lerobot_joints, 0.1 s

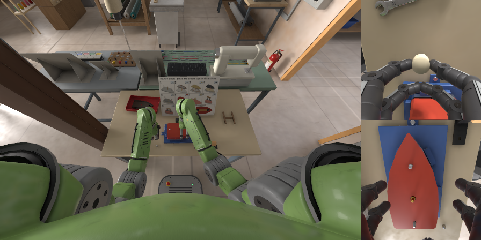R joints -26 -7 37 81 125 142 -31, 439 -21 111, 1 1 -100, -100 -3 -1, 101, tips 18 -58 147, 18 59 147, -18 59 146, -18 -58 146. L joints -5 -18 36 87 132 132 -42, 419 172 63, 0 0 -100, 100 2 0, 20, tips 19 18 146, 18 -18 146, -18 -5 141, -18 5 141. Torso joints 847. Base. Head 0 60. Camera 100 3 826, 50 0 -87, 0 -100 0
{"right_j1.pos": -26.0, "right_j2.pos": -7.0, "right_j3.pos": 37.1, "right_j4.pos": 80.7, "right_j5.pos": 124.9, "right_j6.pos": 141.8, "right_j7.pos": -30.8, "right_grip.pos": 80, "right_thumb_x.pos": 18.3, "right_thumb_y.pos": -58.0, "right_thumb_z.pos": 146.5, "right_index_x.pos": 18.4, "right_index_y.pos": 59.1, "right_index_z.pos": 146.5, "right_middle_x.pos": -18.4, "right_middle_y.pos": 59.3, "right_middle_z.pos": 146.3, "right_ring_x.pos": -18.4, "right_ring_y.pos": -58.2, "right_ring_z.pos": 146.5, "left_j1.pos": -4.6, "left_j2.pos": -18.1, "left_j3.pos": 35.5, "left_j4.pos": 87.1, "left_j5.pos": 131.9, "left_j6.pos": 131.6, "left_j7.pos": -42.3, "left_grip.pos": 16, "left_thumb_x.pos": 18.6, "left_thumb_y.pos": 17.7, "left_thumb_z.pos": 146.1, "left_index_x.pos": 18.4, "left_index_y.pos": -18.3, "left_index_z.pos": 146.5, "left_middle_x.pos": -18.4, "left_middle_y.pos": -5.2, "left_middle_z.pos": 141.2, "left_ring_x.pos": -18.4, "left_ring_y.pos": 4.7, "left_ring_z.pos": 141.2, "t1.pos": 846.6, "forward.pos": 0.0, "left.pos": 0.0, "turn_left.pos": 0.0, "pan.pos": 0.0, "tilt.pos": 60.1}

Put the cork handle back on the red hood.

{"right_j1.pos": -21.3, "right_j2.pos": -16.4, "right_j3.pos": 42.3, "right_j4.pos": 86.1, "right_j5.pos": 122.0, "right_j6.pos": 145.5, "right_j7.pos": -38.1, "right_grip.pos": 68, "right_thumb_x.pos": 18.3, "right_thumb_y.pos": -52.0, "right_thumb_z.pos": 146.5, "right_index_x.pos": 18.4, "right_index_y.pos": 47.2, "right_index_z.pos": 146.5, "right_middle_x.pos": -18.4, "right_middle_y.pos": 46.3, "right_middle_z.pos": 146.3, "right_ring_x.pos": -18.4, "right_ring_y.pos": -46.2, "right_ring_z.pos": 146.5, "left_j1.pos": -10.4, "left_j2.pos": -16.8, "left_j3.pos": 39.9, "left_j4.pos": 85.6, "left_j5.pos": 126.5, "left_j6.pos": 139.5, "left_j7.pos": -42.0, "left_grip.pos": 4, "left_thumb_x.pos": 18.6, "left_thumb_y.pos": -16.3, "left_thumb_z.pos": 127.1, "left_index_x.pos": 18.4, "left_index_y.pos": 28.8, "left_index_z.pos": 115.5, "left_middle_x.pos": -18.4, "left_middle_y.pos": 24.1, "left_middle_z.pos": 120.4, "left_ring_x.pos": -18.4, "left_ring_y.pos": -24.6, "left_ring_z.pos": 120.4, "t1.pos": 846.6, "forward.pos": 0.0, "left.pos": 0.0, "turn_left.pos": 0.0, "pan.pos": 0.1, "tilt.pos": 60.0}
